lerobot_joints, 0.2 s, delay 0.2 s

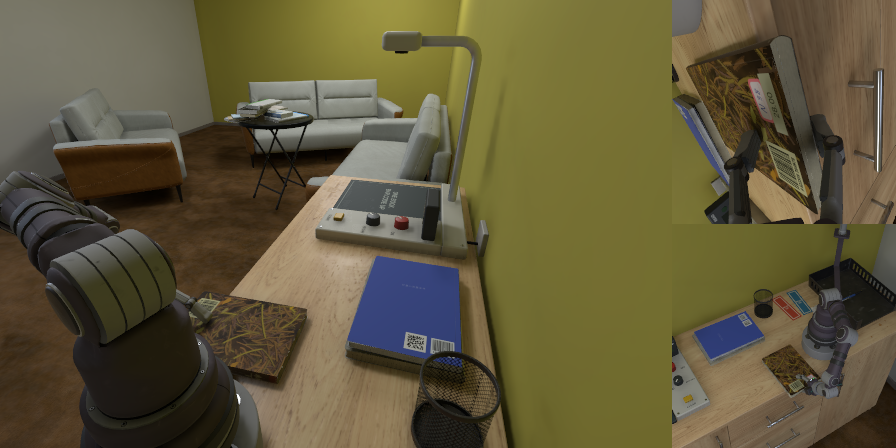R joints 63 -81 142 68 -32 72 77, 45 215 810, 53 -50 -68, -50 47 -73, 46. Camera 45 -261 1215, 43 77 -47, 87 -49 0
{"j1.pos": 62.6, "j2.pos": -80.9, "j3.pos": 141.7, "j4.pos": 68.5, "j5.pos": -32.3, "j6.pos": 72.1, "j7.pos": 77.0, "grip.pos": 50}

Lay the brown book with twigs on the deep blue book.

{"j1.pos": 62.5, "j2.pos": -80.8, "j3.pos": 141.7, "j4.pos": 68.5, "j5.pos": -32.4, "j6.pos": 72.5, "j7.pos": 77.1, "grip.pos": 36}
